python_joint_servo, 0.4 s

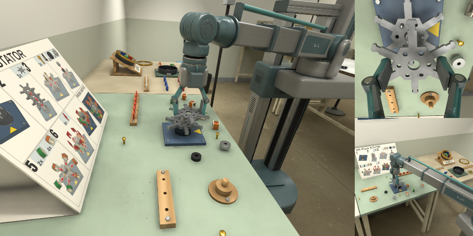R joints 64 94 135 153 0 -94 -64, 373 -673 952, 0 0 -100, 0 100 0, 68. Torso joints 636. Camera 885 -799 1204, -87 16 -47, 14 99 7
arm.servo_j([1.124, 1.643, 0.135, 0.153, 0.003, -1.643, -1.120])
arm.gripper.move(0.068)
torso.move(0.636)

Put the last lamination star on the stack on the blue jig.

arm.servo_j([1.162, 1.629, 0.131, 0.149, -0.002, -1.629, -1.158])
arm.gripper.move(0.059)
